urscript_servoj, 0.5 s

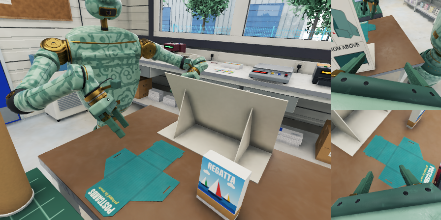R joints 66 32 -44 99 -147 96 -44, 598 -114 111, 39 45 -81, 86 -49 14, 74. L joints 2 70 9 121 140 -77 123, 405 265 127, 19 -82 -54, -95 -2 -31, 110. Torso joints 273. Base. Camera 1103 -283 429, -75 50 -43, 54 84 3
servoj([1.1450, 0.5520, -0.7760, 1.7237, -2.5624, 1.6819, -0.7646]) # right
rq_move(83) # right
servoj([0.0376, 1.2137, 0.1619, 2.1090, 2.4521, -1.3383, 2.1441]) # left
rq_move(0) # left
set_torso([0.273])
set_base([0.000, 0.000, 0.0000])

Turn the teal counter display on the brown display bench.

servoj([1.3414, 0.2578, -0.9963, 1.1371, -2.5154, 1.5272, -0.6425]) # right
servoj([0.0375, 1.2139, 0.1630, 2.1089, 2.4540, -1.3388, 2.1440]) # left
set_base([0.000, 0.000, 0.0001])
